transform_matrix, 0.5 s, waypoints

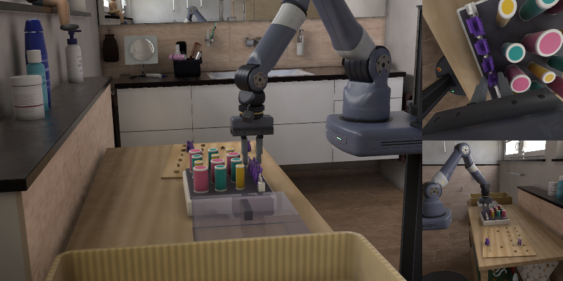R 463 201 879, 0 0 -100, 100 1 0, 26. Base. Camera 703 1532 1256, -9 -97 -23, -99 10 -3
matrix: -0.008 1.000 0.002 0.463 1.000 0.008 -0.002 0.201 -0.002 0.002 -1.000 0.879; gripper: 0.026
base: 0.000 0.000 0.000

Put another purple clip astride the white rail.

matrix: 0.027 1.000 0.001 0.462 1.000 -0.027 -0.004 0.196 -0.004 0.001 -1.000 0.914
